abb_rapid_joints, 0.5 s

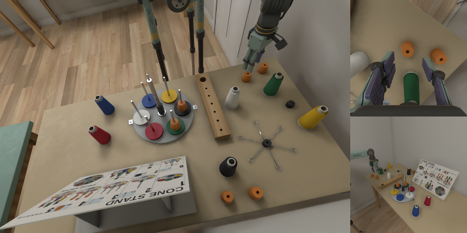R joints -96 95 80 119 81 96 -54, 565 243 104, 0 0 -100, -50 87 0, 54. Torso joints 601. Base. Camera 1045 -108 646, -50 -2 -87, 18 97 -13
MoveAbsJ [-95.6,95.3,80.4,119.2,80.5,95.9,-54.4], vmax, fine, tool0;
g_MoveTo 54.0;
Set_torso [600.7];
Set_base [0.0,0.0,0.0];

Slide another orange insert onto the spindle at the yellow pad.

MoveAbsJ [-95.9,91.7,87.1,121.2,87.0,91.7,-55.2], vmax, fine, tool0;
Set_base [-0.1,-0.1,0.0];
